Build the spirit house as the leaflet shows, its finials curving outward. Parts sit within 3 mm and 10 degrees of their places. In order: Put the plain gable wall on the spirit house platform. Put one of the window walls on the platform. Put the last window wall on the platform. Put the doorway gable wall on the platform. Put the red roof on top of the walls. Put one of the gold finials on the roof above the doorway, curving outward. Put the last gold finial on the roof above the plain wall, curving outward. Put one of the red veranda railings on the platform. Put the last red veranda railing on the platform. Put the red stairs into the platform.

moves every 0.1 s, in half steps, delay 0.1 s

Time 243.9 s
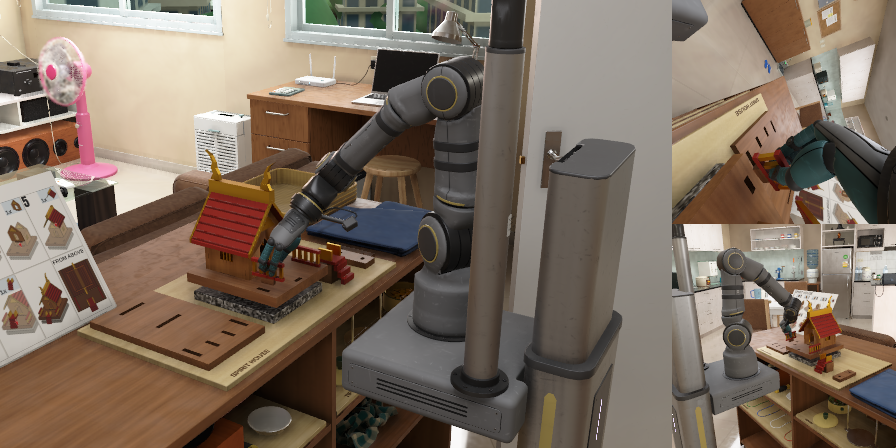C521 R474654585461591516446491416000t512531604i520543605m505545605e550564562

hold
R500500503
hold
R498500501500502500500
R494504502499506498500
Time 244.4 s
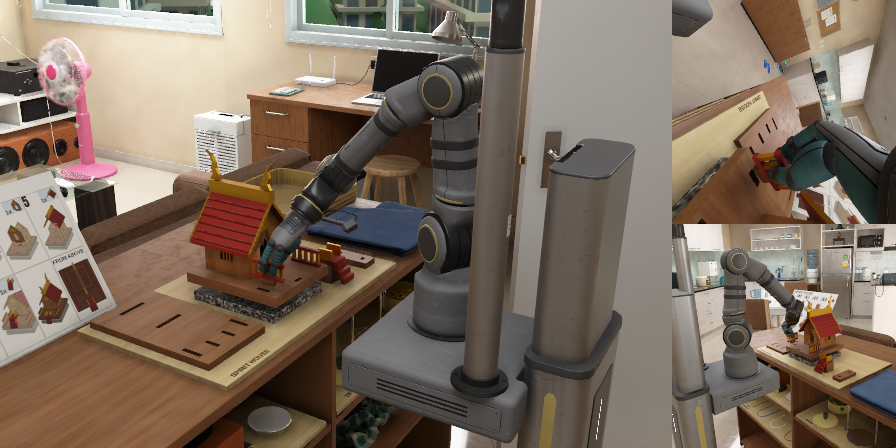C521 R474655587460590516447491416000t512531604i520543605m505545605e550564563

R488508505496512498500
R484512508495516497500
R482512510495516497500
R486510509495512497500
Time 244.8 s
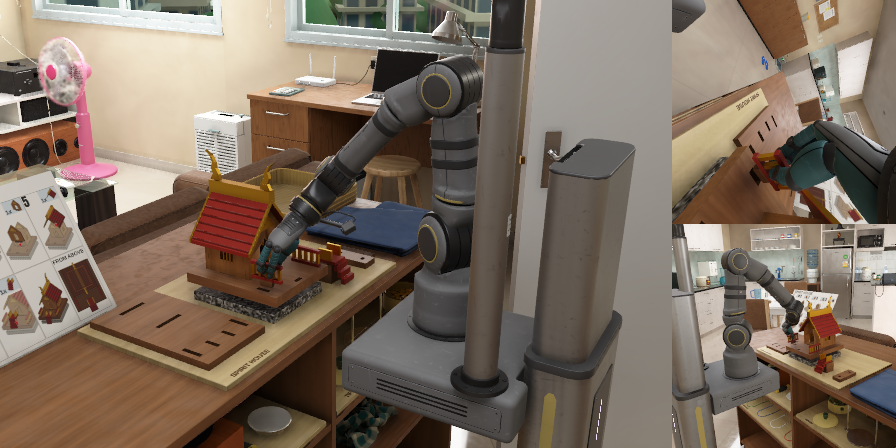C521 R472656587462591516442490419000t512531604i520543605m505545605e549564564

hold
R497502503
hold
hold
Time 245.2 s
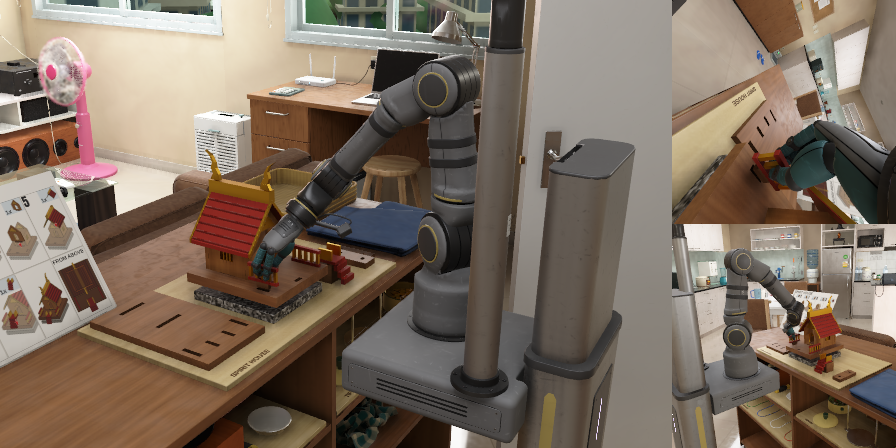C521 R471657588464592516438489422000t512531604i520543605m505545605e548564567

hold
R500502500500500503500
R500506500
R500508500
R500512503
R500514503
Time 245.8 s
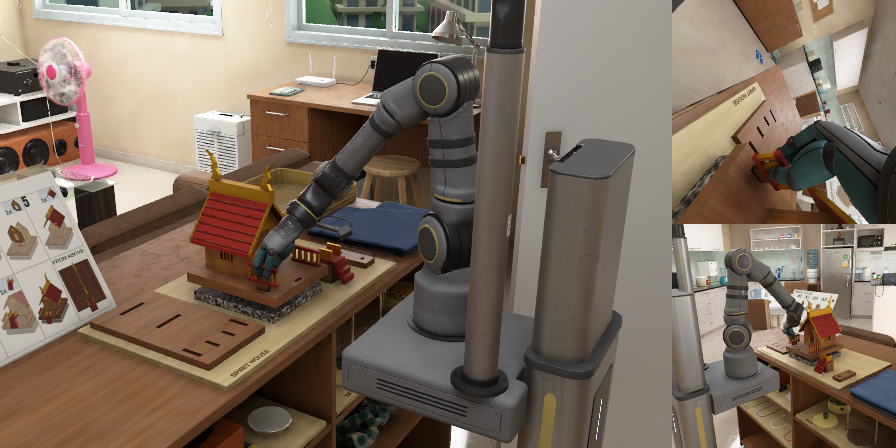C521 R471658588463591516438488422000t512531604i520543605m505545605e548564567

R500516503
R500516500
R500512500
hold
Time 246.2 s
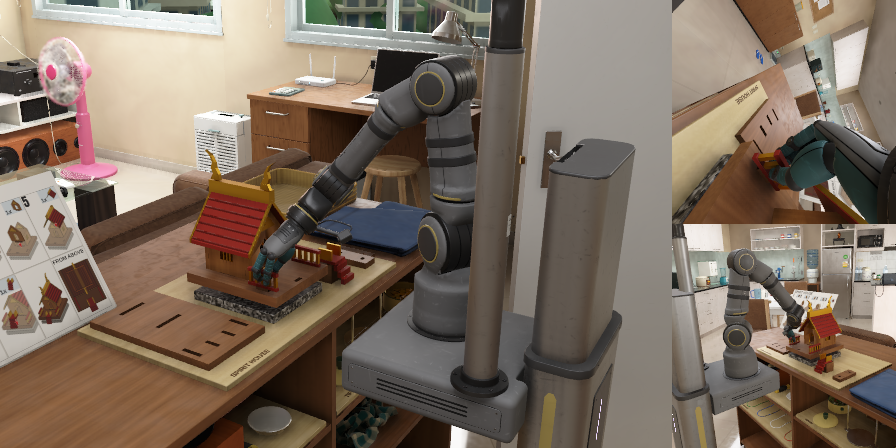C521 R471660588463591516438488422000t512531604i520543605m505545605e547564569

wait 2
R498502501t501505499i499497499m500498499
Rt500502500i500499500m500499500
Rt500499500i500501500m500501500
R500500503t500499500i500501500
Rt500498500i500503500m500502500
R500496503t500498500m500503500
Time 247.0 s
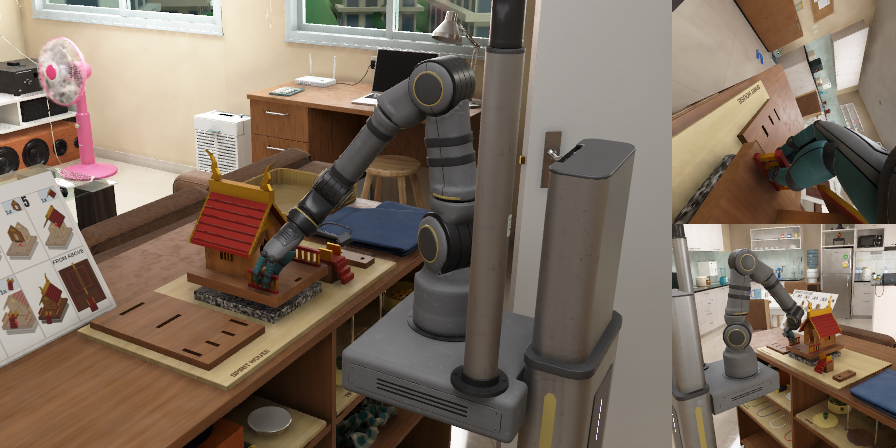C521 R471661588463591516438488422003t512529605i520544606m505546605e547565570

R500496500t500494500i500508500m500506500
R502490499t501489500i500513500m500511501
R509470495t501485500i500515500m500516501
R519446498500498500500t501482500i500520500m500518500
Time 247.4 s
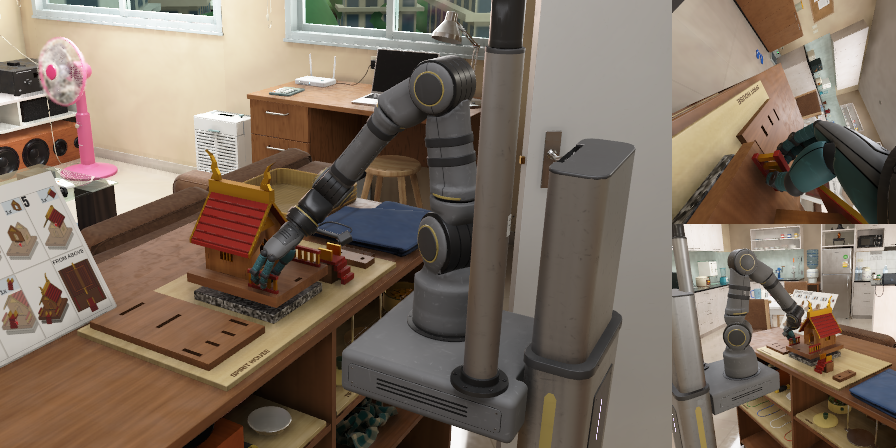C521 R471660588463591516438488422019t512522605i520553606m505554605e547565569

R538434521500498497500t500481500i500520500m500519500
R556438552502496496500t500483500i500519500m500517500
R572456588502494493500t500490500
R580474613504492492500
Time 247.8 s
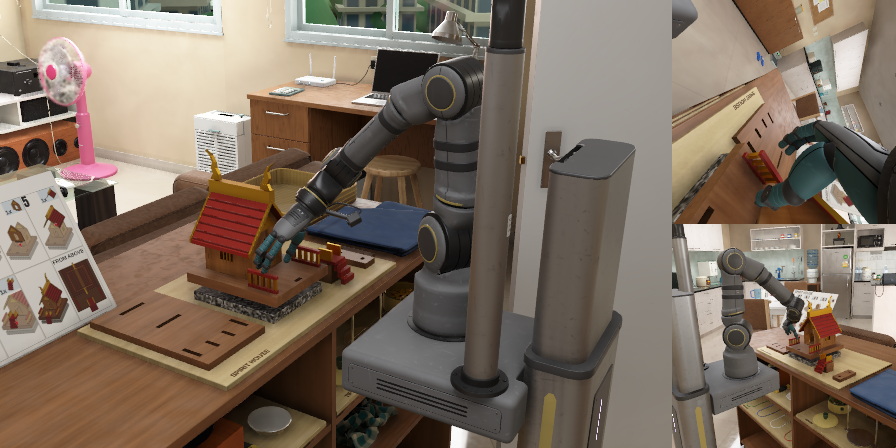C521 R477651591463592516439489421062t513501605i520576606m506576606e551564561

R585486625505492491500
R584492630505492491500
R584496630505492491500
R580502629505492491500
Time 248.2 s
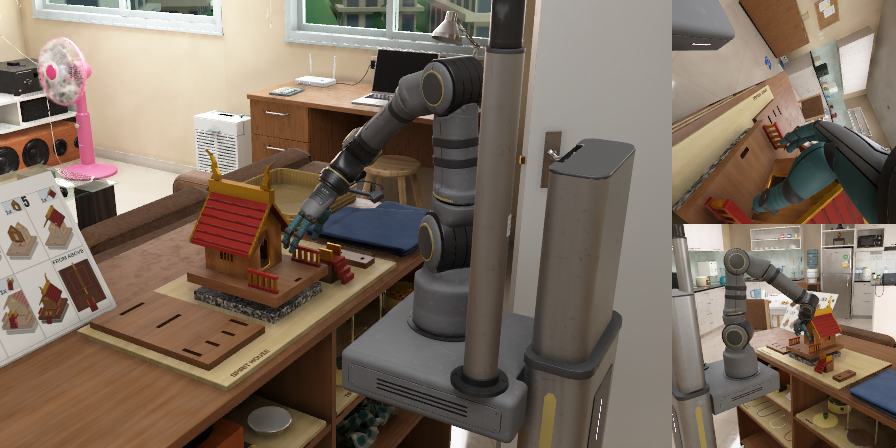C521 R489648610466593517442494419068t513499605i520580606m506580606e551564566

R568522623505492491500
R550542611504492492500
R534556591504494492500
R519556570503496495500e497526578
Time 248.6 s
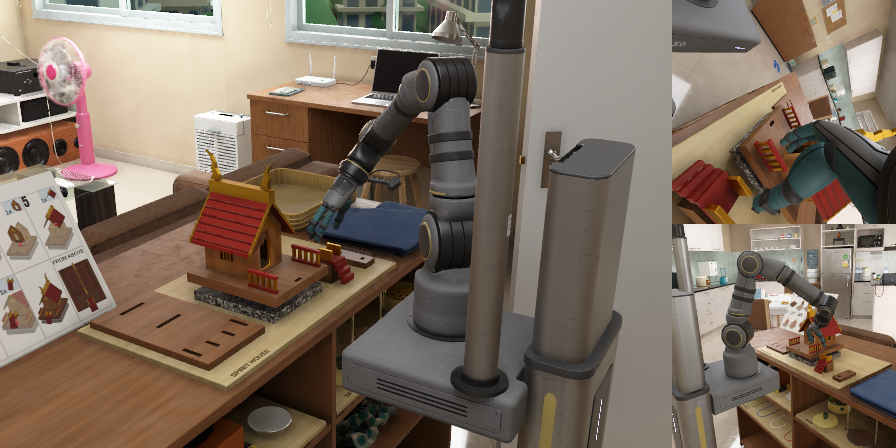C521 R500651628469594517446498416068t513499605i520580606m506580606e550566579

R510540544e502518550
hold
R501508507502500499500
hold
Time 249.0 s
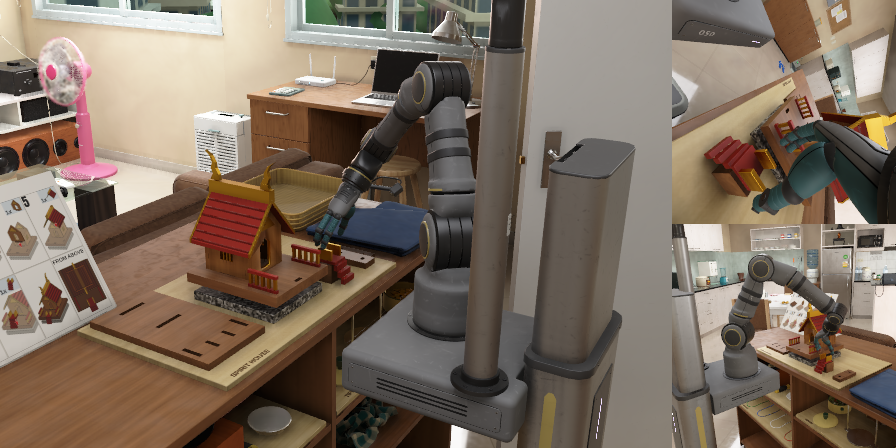C521 R502658635471594518447500415068t513499605i520580606m506580606e549570590

hold
hold
R498514501t500501500i500499500m500498500
R497528500t500503500i500497500m500496500
R499540498
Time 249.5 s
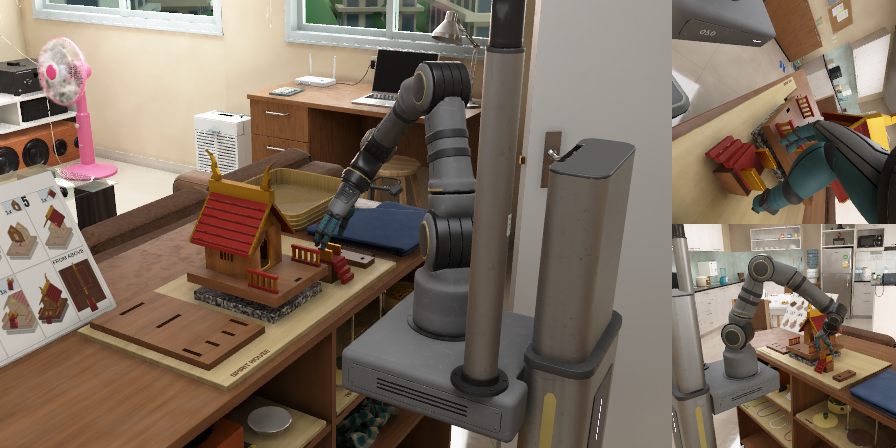C521 R502658635471594518447500415068t513499605i520580606m506579606e549570590

R499540498t500503500i500497500m500495500
R499530498t500503500i500497500m500495500
Ri500497500m500495500
Rt500503500i500497500m500495500
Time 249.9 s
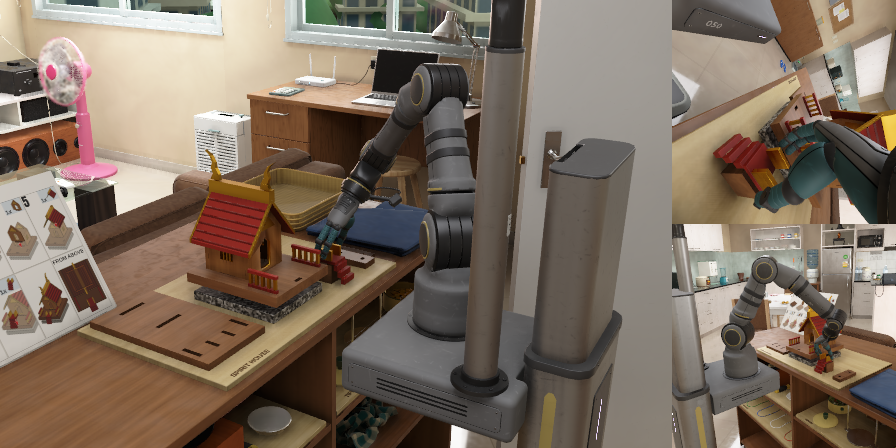C521 R501664635471594518447500415060t513503605i520576606m505574606e549571593

Rt500503500i500497500m500495500
Ri500497500m500495500
Rt500503500i500497500m500494500
Rt500503500i500497500m500494500
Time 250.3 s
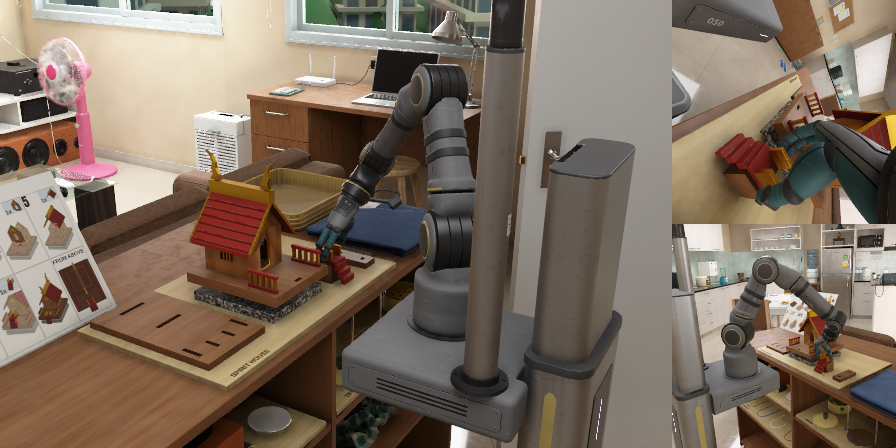C521 R501665635471594518447500415052t513506605i520572606m505568606e549571593

Ri500496500m500494500
Rt500503500i500496500m500494500
Rt500503500i500496500m500497500
Rt500503500i500495500m500500499
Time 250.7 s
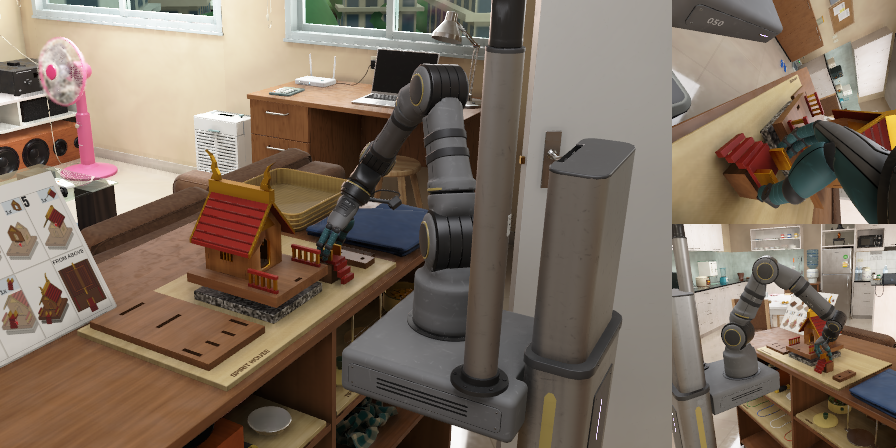C521 R501665635471594518447500415044t513508605i520568606m505562606e549571593

Rt500504499i500494499
Rt500505500i500494500
Rt500500499i500494500
Rt500502500i499500500m500499500
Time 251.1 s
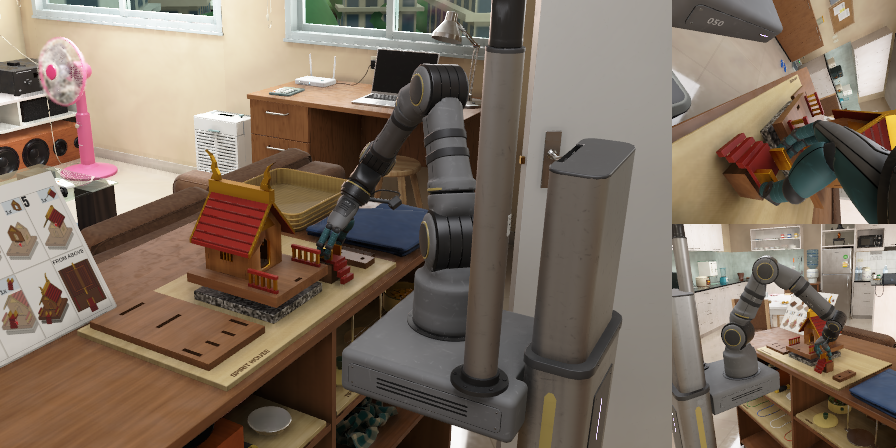C521 R501665635471594518447500415038t513512605i520562605m505562605e549571593

Rt500506499i499498499m500497499
Rt500511499i499497499m500495499
Rt501512499i500495499m500495499
hold
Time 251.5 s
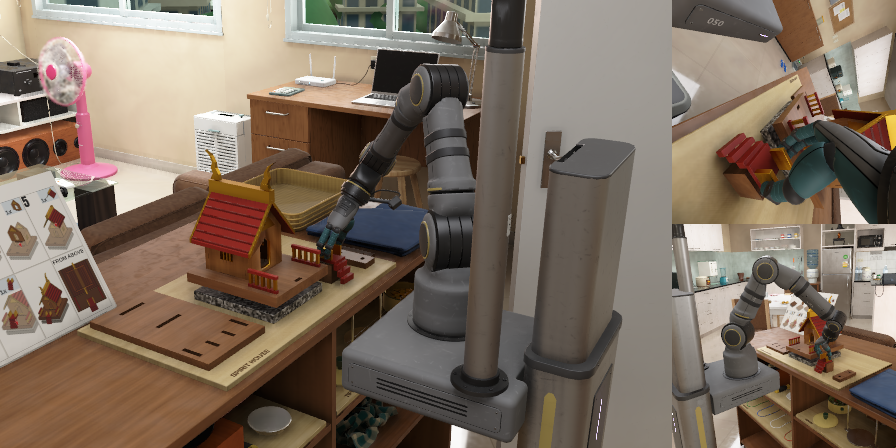C521 R501665635471594518447500415036t513513604i520562605m505562605e549571593

Rt501510499
hold
Ri499495499
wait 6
R500472500
R499444498
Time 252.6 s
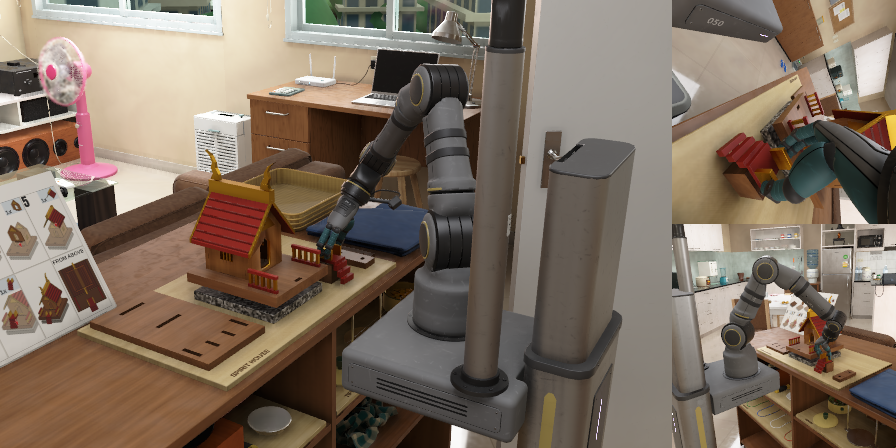C521 R501665635471594518447500415036t513513604i520562605m506562605e549571593

R492412481
R484402456
R472418422
R462444391
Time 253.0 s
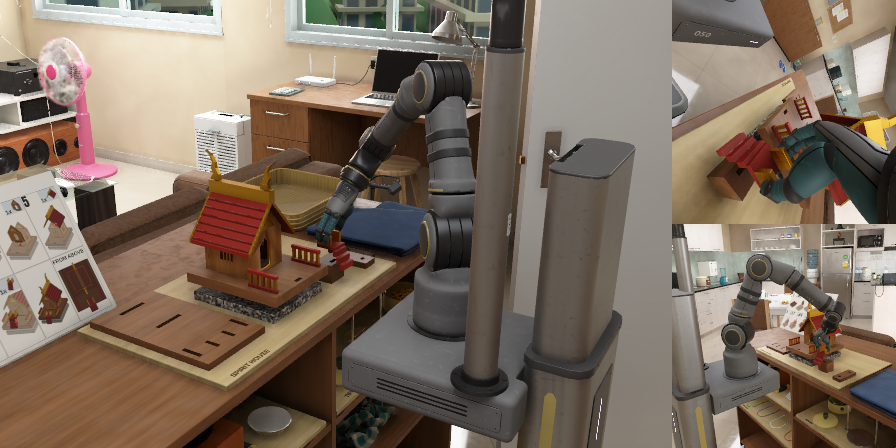C521 R501654633471594518447500415036t513513605i520562605m506562605e549568586

R456468371498500501500
R452482366
R452502379
R451524400500502500500
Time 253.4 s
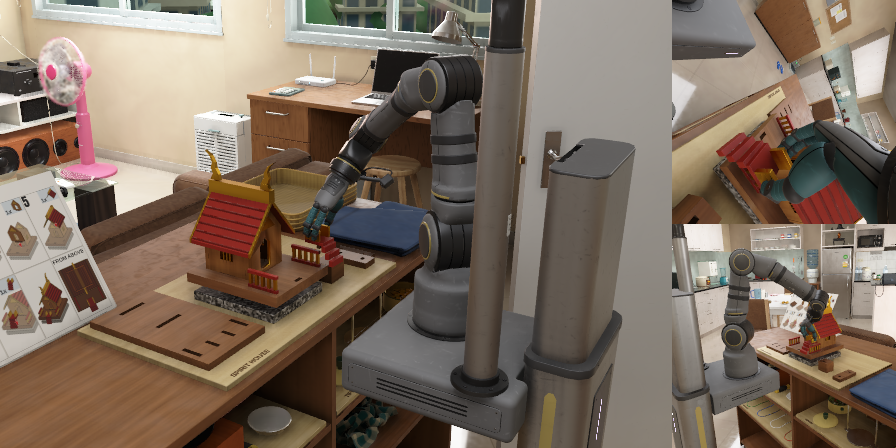C521 R494647615471594519447500415036t513513605i520562605m506562605e551564569

R456542430
R463550458
R475538479
R488524492
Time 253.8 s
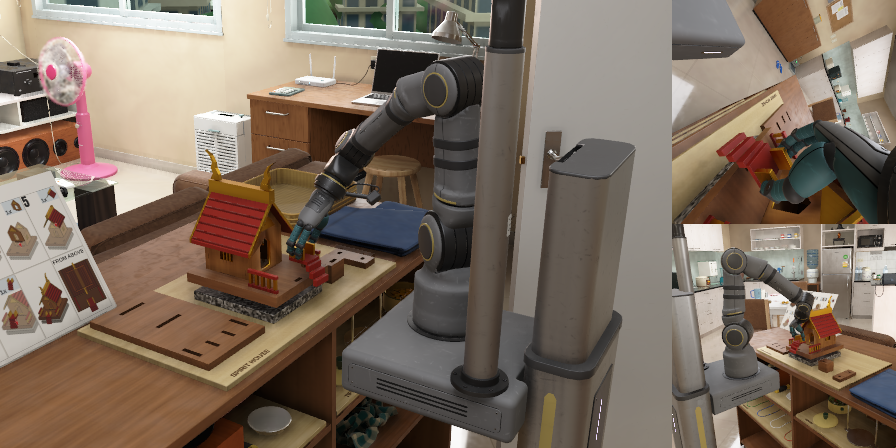C521 R487652601471594519446501416036t513513605i520562605m506562605e551564564

hold
hold
hold
hold
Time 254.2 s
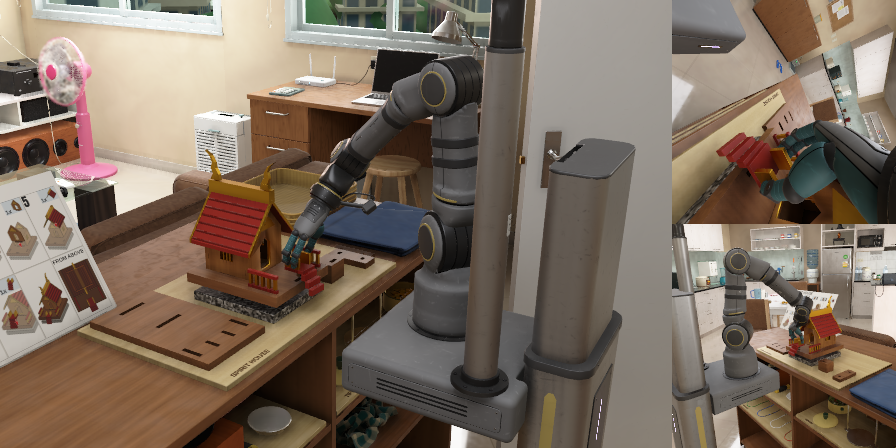C521 R486655600471594519446500416036t513513605i520562605m506562605e550564565

R495504504502498499500
R492508506503496497500
R488512507503494497500
R488512507505496496500
R489508506503496497500
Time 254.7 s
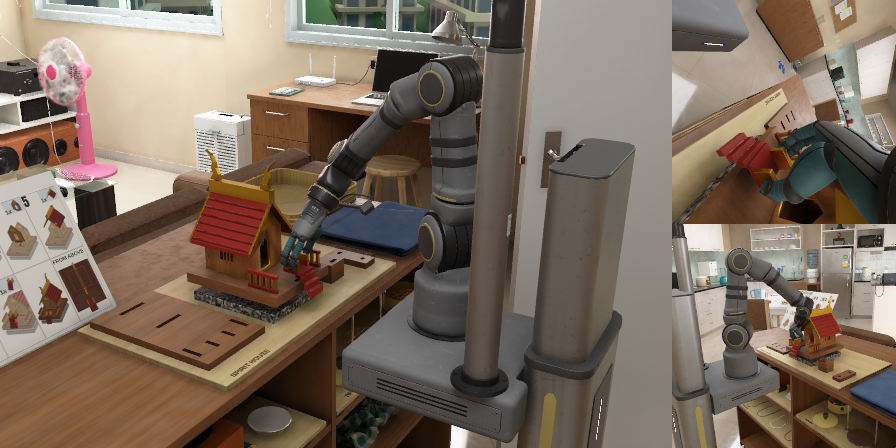C521 R485656601472594519448502415036t513513605i520562605m506562605e550564567

hold
hold
hold
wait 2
R500504500
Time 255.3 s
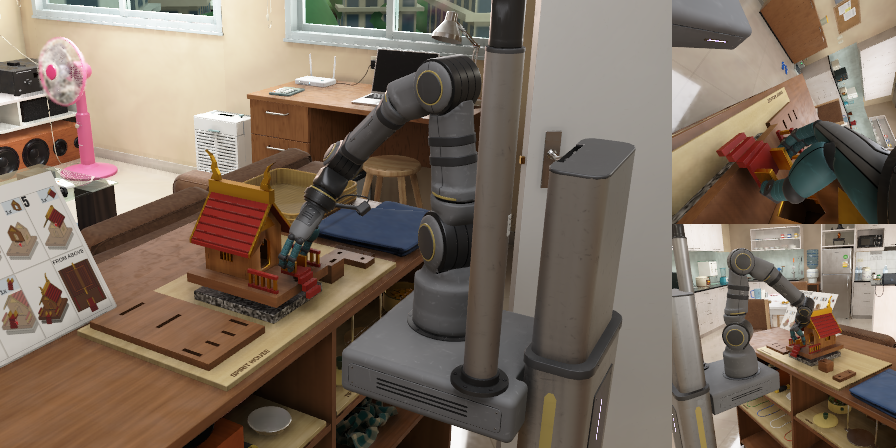C521 R484657601473594520449504414036t513513605i520562605m506562605e549564569

R500506500499500498500
R500510500
R501512502
R501514502
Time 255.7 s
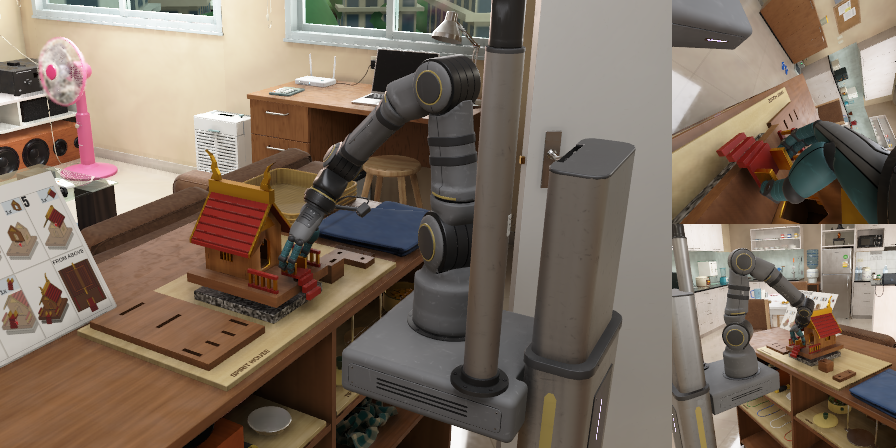C521 R484658601473594520449504414036t513513605i520562605m506562605e549564569

R501514502
R500516500
R498512501
R498508501
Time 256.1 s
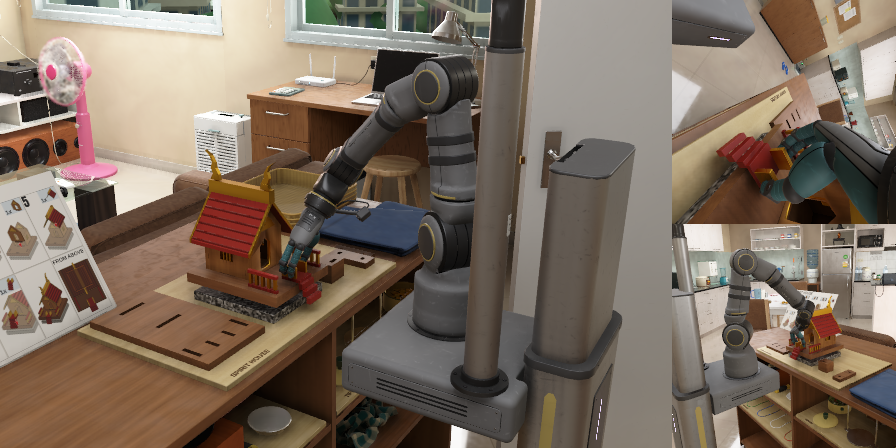C521 R484660601473594520449503414036t513513605i520562605m506562605e548564571

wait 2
R500502500t501507499i500496499m500496499
R498504501t500502500i500499500m500499500
Rt500499500i500501500m500501500
R500502503t500499500i500502500m500502500
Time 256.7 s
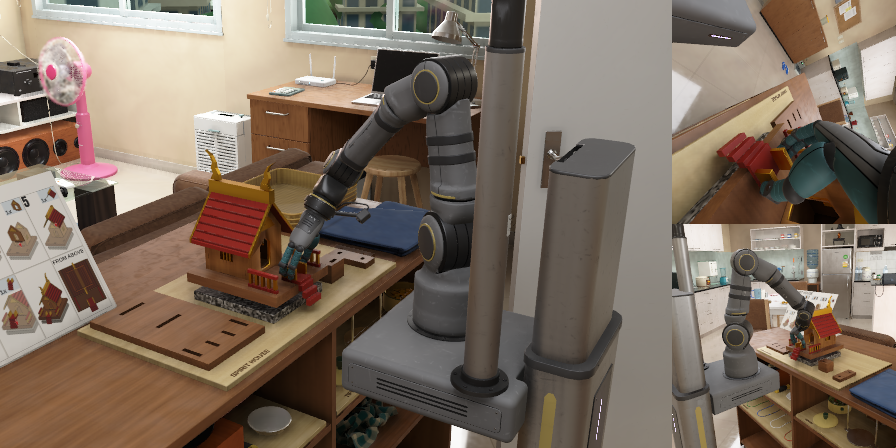C521 R484661601473594520449504414037t513512605i520562605m506562605e548565572

R501498502t500498500i500502500m500502500
R501496502t500498500i500503500m500503500
R500494500t500495500i500506500m500507500
R500490500t500490500i500511500m500512500
